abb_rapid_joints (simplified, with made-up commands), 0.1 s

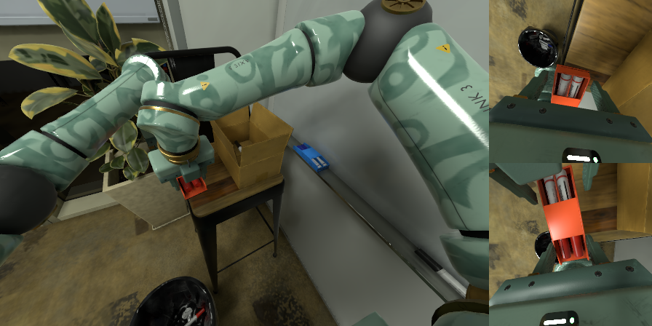R joints 134 13 -109 105 -107 80 55, 524 4 896, 28 6 -96, 21 -98 0, 55. L joints 103 0 -66 49 136 -142 -64, 618 24 888, -18 -4 -98, 21 -98 0, 82. Torso joints 166. Base. Head -21 43. Camera 227 -29 1202, 68 -26 -68, -35 -94 0
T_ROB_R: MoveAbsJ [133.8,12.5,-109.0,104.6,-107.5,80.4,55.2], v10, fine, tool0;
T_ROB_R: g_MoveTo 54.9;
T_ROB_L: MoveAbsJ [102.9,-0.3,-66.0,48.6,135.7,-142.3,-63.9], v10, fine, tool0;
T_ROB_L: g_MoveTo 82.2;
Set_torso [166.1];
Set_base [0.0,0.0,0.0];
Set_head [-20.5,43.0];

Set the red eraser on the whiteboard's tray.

T_ROB_R: MoveAbsJ [133.8,12.6,-108.9,104.7,-107.5,80.4,55.3], v10, fine, tool0;
T_ROB_R: g_MoveTo 44.4;
T_ROB_L: MoveAbsJ [103.5,-0.7,-65.9,47.4,136.1,-142.7,-64.2], v50, fine, tool0;
